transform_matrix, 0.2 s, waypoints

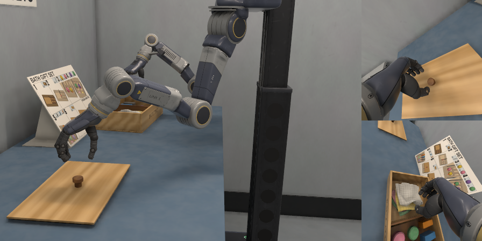R 473 -217 167, 0 0 -100, 64 77 0, 32, tips 15 24 124, 21 70 126, 4 70 125, -12 71 122, -27 73 109. L 485 513 107, 0 0 -100, -98 -18 0, 48, tips 15 -17 124, 21 -80 125, 4 -81 125, -13 -82 121, -27 -83 109. Base. Camera 131 1483 475, 7 -96 -26, -100 -8 2
right matrix: -0.772 0.636 -0.004 0.473 0.636 0.772 0.003 -0.217 0.005 0.000 -1.000 0.167; gripper: 0.032; thumb: 0.015 0.024 0.124; index: 0.021 0.070 0.126; middle: 0.004 0.070 0.125; ring: -0.012 0.071 0.122; little: -0.027 0.073 0.109
left matrix: 0.181 -0.983 0.002 0.485 -0.983 -0.181 0.001 0.513 -0.001 -0.002 -1.000 0.107; gripper: 0.048; thumb: 0.015 -0.017 0.124; index: 0.021 -0.080 0.125; middle: 0.004 -0.081 0.125; ring: -0.013 -0.082 0.121; little: -0.027 -0.083 0.109
base: 0.000 0.000 0.000

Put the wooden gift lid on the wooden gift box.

right matrix: -0.773 0.634 -0.003 0.473 0.634 0.773 0.005 -0.217 0.006 0.002 -1.000 0.166; gripper: 0.031
left matrix: 0.170 -0.985 -0.003 0.488 -0.985 -0.170 0.004 0.514 -0.005 0.003 -1.000 0.093; gripper: 0.051; thumb: 0.015 -0.014 0.124; middle: 0.004 -0.080 0.125; ring: -0.013 -0.081 0.121
